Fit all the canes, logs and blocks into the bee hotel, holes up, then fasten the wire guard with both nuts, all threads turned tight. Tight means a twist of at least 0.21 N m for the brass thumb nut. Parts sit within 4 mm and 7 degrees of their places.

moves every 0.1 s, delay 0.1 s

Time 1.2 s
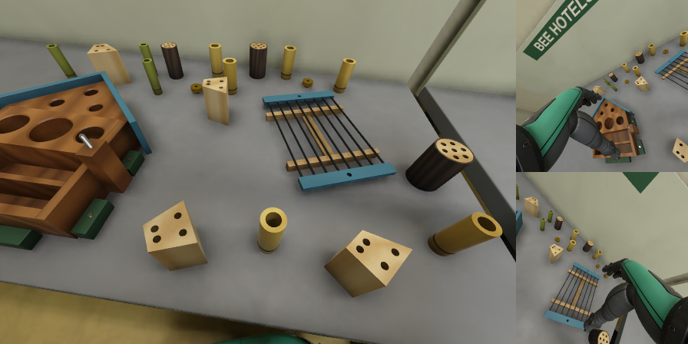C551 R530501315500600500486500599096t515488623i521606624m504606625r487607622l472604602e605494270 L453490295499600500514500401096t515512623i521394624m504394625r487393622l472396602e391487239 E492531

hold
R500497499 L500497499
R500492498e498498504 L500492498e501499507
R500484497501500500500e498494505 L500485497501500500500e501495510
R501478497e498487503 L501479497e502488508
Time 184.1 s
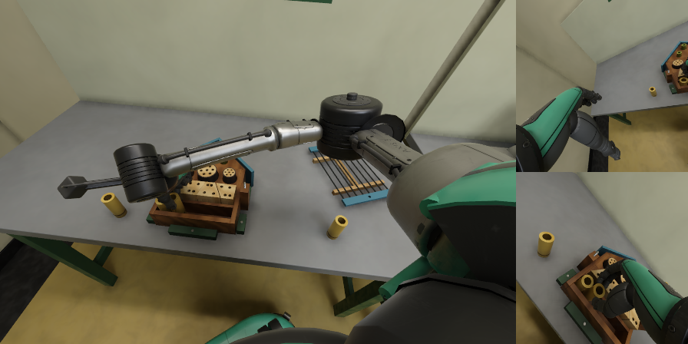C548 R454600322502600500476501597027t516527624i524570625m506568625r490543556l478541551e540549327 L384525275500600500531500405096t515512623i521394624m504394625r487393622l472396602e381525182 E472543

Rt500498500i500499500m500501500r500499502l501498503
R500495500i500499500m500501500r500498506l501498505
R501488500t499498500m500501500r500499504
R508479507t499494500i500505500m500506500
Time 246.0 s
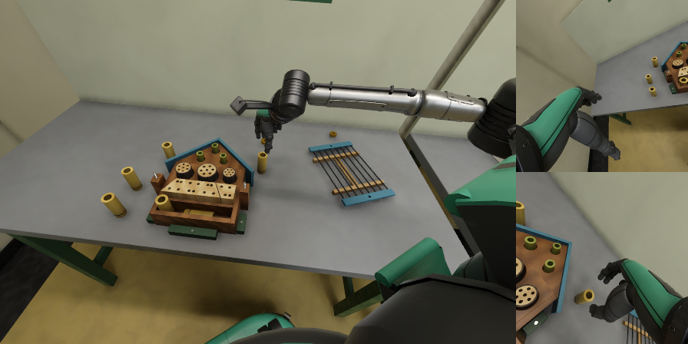C548 R508591367500600499476501597051t515514624i524580625m506580625r490540566l478539560e594534314 L384525275500600500531500405096t515512623i521394624m504394625r487393622l472396602e381525182 E472543

R500483500500500500500
R500492500
hold
hold
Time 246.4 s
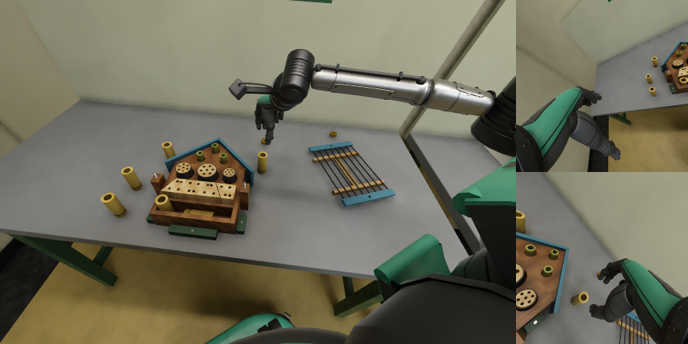C548 R508585367500600500476501597051t515514624i524580625m506580625r490540566l478539560e594533314 L384525275500600500531500405096t515512623i521394624m504394625r487393622l472396602e381525182 E472543

R493500497t500503500i500497500m500497500e495497504
R483500492i500498500m500498500e488497509
R467501485t500508499i500496499m500496499r500500498l501500498e476499517
R454502479t500501500i500499500m500499500r499500500l501500500e466501522
R444503475t500504500i500497500m500497500r500500499e454502526
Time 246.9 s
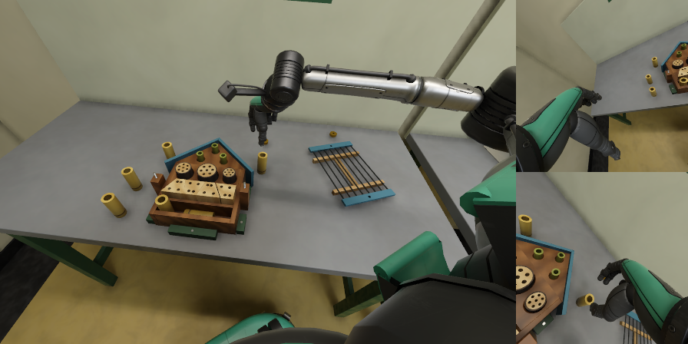C548 R501585364500600500476501597045t515517624i524577625m506577625r490540566l479539559e590532317 L384525275500600500531500405096t515512623i521394624m504394625r487393622l472396602e381525182 E472543

R439502474t500498501i500500501m500500501r500500501l500500501e447501525
R438503472t500499500e442503522
R438501472m500501500e439502516
R438503472e437503511
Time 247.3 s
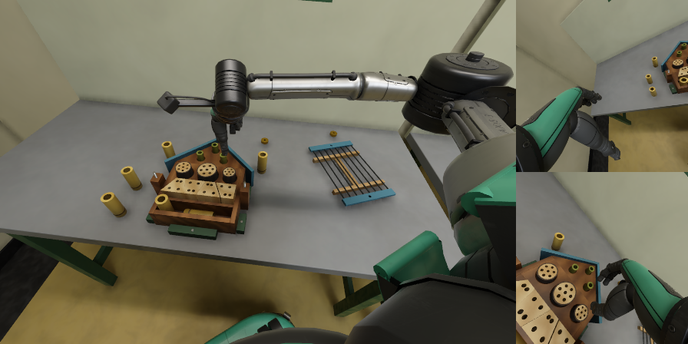C548 R477586353501600500476501597043t515518625i524576626m506576626r490540566l479539559e569532327 L384525275500600500531500405096t515512623i521394624m504394625r487393622l472396602e381525182 E472543

R438502472e436503506
R439504471e435504500
R438502472e436503494
R438502472e436502488
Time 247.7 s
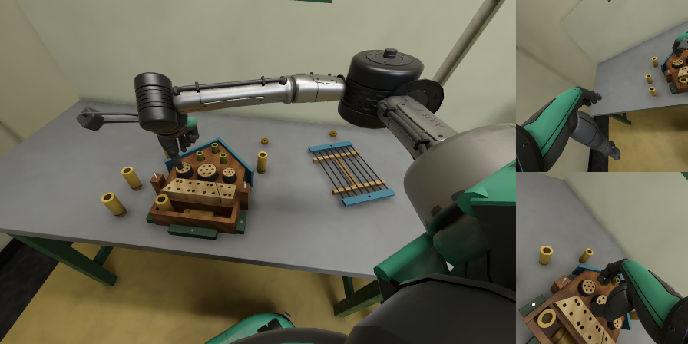C548 R452587342501600500476501597044t515518624i524576626m506576625r490540566l479539559e543534330 L384525275500600500531500405096t515512623i521394624m504394625r487393622l472396602e381525182 E472543

R439503471e439503483
R440505472e440504477
R443507474e444505472
R455514479
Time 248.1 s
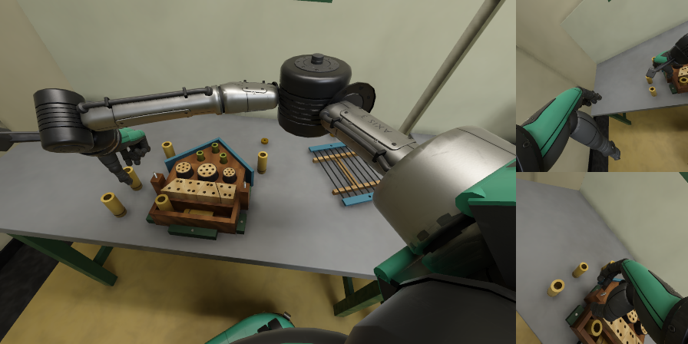C548 R427588331501600500476501597044t515518624i524576626m506576625r490540566l479539559e517535323 L384525275500600500531500405096t515512623i521394624m504394625r487393622l472396602e381525182 E472543

R468519485
R483519493
R494513498
R500507501e501511499
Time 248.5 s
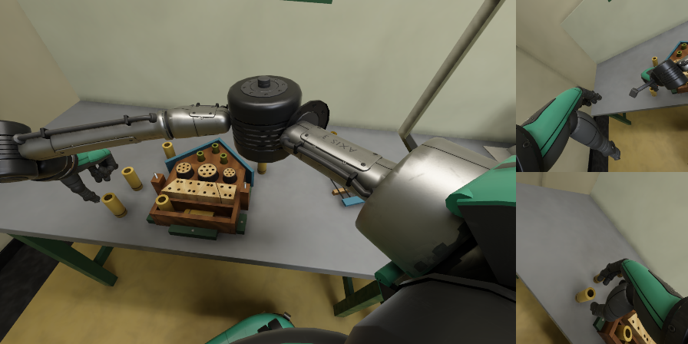C547 R413595324501600500476500597044t515518624i524576626m506576625r490540566l479539559e503539314 L384525275500600500531500405096t515512623i521394624m504394625r487393622l472396602e381525182 E472543

R501504501e502511500
Re501507500
hold
R500500500
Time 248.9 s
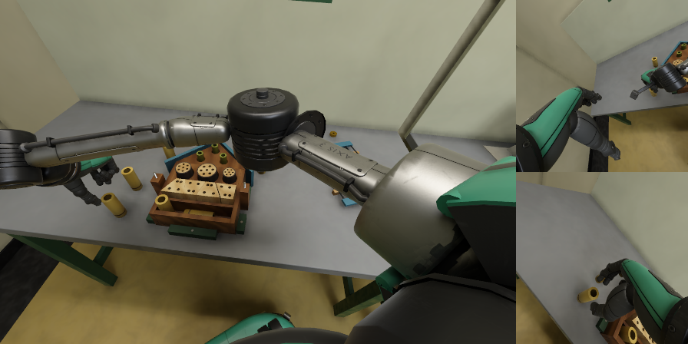C548 R412597324500600500476500597044t515518624i524576626m506576625r490540566l479539559e503542313 L384525275500600500531500405096t515512623i521394624m504394625r487393622l472396602e381525182 E472543

R500500500
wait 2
R500505501t500502500i500497500m500499500
R501511502t500507499i499495499m500497499r500500498l500500499
R501516502t500504500i500496500m500496500r499500500l500499500
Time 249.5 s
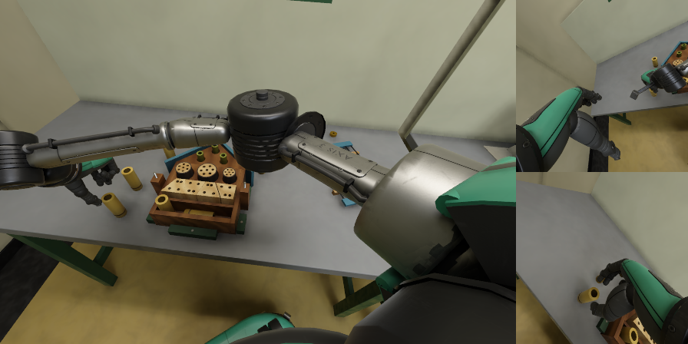C548 R412599324500600500476500597042t515519624i524575626m506576625r490540566l479539559e503543313 L384525275500600500531500405096t515512623i521394624m504394625r487393622l472396602e381525182 E472543

R501516501t500504500i500497500m500498500r500500499l500500499
R500513500t500499500r500500501l500500501
R500508499t499500500i500498500m500499500
R500503500t500505499i500496499m500496499r500500499l501500499
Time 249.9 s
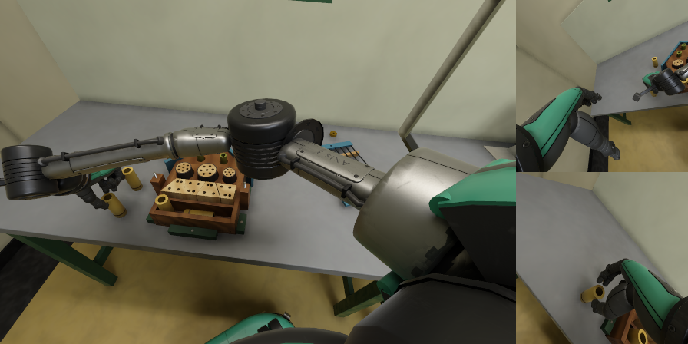C548 R413605325500600500476500597035t515522624i524571626m506573625r490540566l478539559e503546313 L384525275500600500531500405096t515512623i521394624m504394625r487393622l472396602e381525182 E472543

R500501500t500499500i500499500m500499500r500500501l501500500
Rt500505500i500497500m500498500r500500499l500500499
Rt500499501i500499500r500500501l500500501
Rt500503501i500496500m500496501
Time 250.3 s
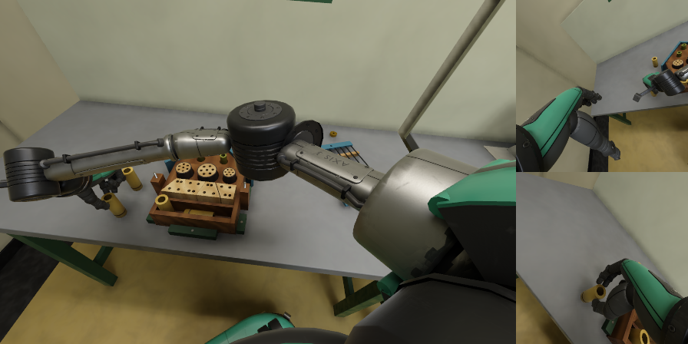C548 R412605325500600500476500597029t515525624i524568625m506571625r490540565l479539559e503546313 L384525275500600500531500405096t515512623i521394624m504394625r487393622l472396602e381525182 E472543

Rt500503500m500496500
Rt500501500i500499500m500499500
Rt500506499i500497499m500498499r500500499l500500499
Rt501508498i499496499r500500497l501500497
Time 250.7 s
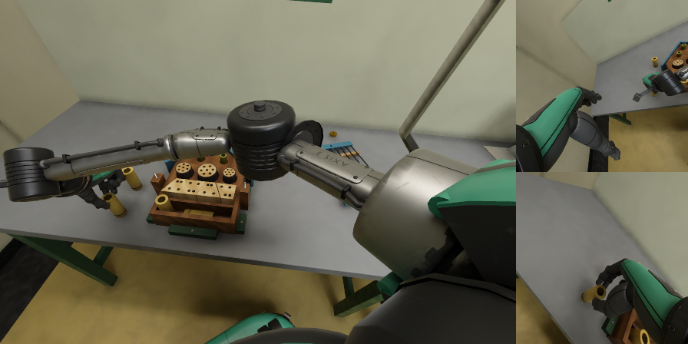C548 R412605325500600500476500597026t515526624i524566626m506568625r490540566l479539560e503546313 L384525275500600500531500405096t515512623i521394624m504394625r487393622l472396602e381525182 E472543

Rt501506498i499497499
Rt501506498i499496499m500498499r500500497l501500497
Rt501507499m500497499r500500497l500500497
Rt501508499i500495499r500500497
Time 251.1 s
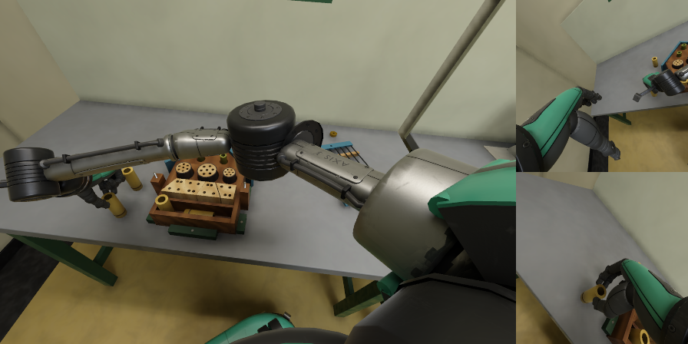C548 R412605325500600500476500597024t515528624i523566625m506567625r490540563l479539556e503546313 L384525275500600500531500405096t515512623i521394624m504394625r487393622l472396602e381525182 E472543

Rm500496499r500500497l500501498
Rt501509498i499494499r500500497l501501498
Rl500501498
Rt501508498r500501498l500501498
